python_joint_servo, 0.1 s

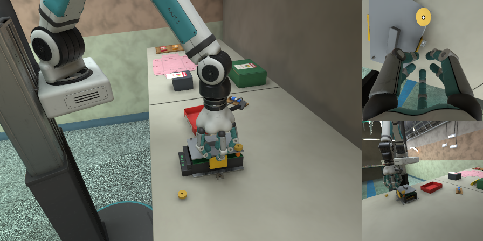R joints 51 35 111 -1 34 89, 368 -384 114, 0 0 -100, -77 -64 1, 35, tips 0 -26 147, 24 -8 147, 15 20 147, -15 20 147, -24 -8 147. Torso joints 796. Base. Camera 63 -825 555, 36 77 -52, 88 -47 -9
arm.servo_j([0.893, 0.609, 1.943, -0.010, 0.587, 1.560])
arm.gripper.move(0.035)
arm.move_thumb(0.000, -0.026, 0.147)
arm.move_index(0.024, -0.008, 0.147)
arm.move_middle(0.015, 0.020, 0.147)
arm.move_ring(-0.015, 0.020, 0.147)
arm.move_little(-0.024, -0.008, 0.147)
torso.move(0.796)
base.move(0.000, 0.000, 0.000)

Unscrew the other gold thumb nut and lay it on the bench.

arm.servo_j([0.850, 0.618, 1.888, 0.001, 0.630, 2.001])
arm.move_middle(0.015, 0.021, 0.147)
arm.move_little(-0.025, -0.008, 0.147)
